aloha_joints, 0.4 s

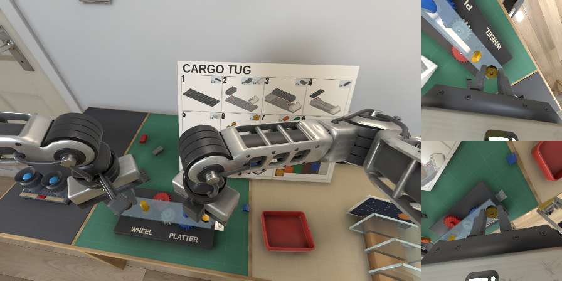R joints 65 18 -85 123 -112 100 141, 274 -13 859, 0 0 -100, -64 -77 0, 25. L joints 94 49 -113 130 -100 73 -75, 317 167 859, 0 0 -100, -40 92 0, 24. Torso joints 391. Base. Camera 119 -8 1263, 67 -7 -74, -10 -100 0
[1.648, 0.863, -1.967, 2.267, -1.749, 1.280, -1.312, 0.22, 1.136, 0.318, -1.481, 2.142, -1.947, 1.744, 2.461, 0.22, 0.391, 0.000, 0.000, 0.000]

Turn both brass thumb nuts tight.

[1.659, 0.861, -1.975, 2.267, -1.746, 1.275, -1.698, 0.00, 1.105, 0.314, -1.451, 2.144, -1.964, 1.775, 2.830, 0.00, 0.390, 0.000, 0.000, 0.000]
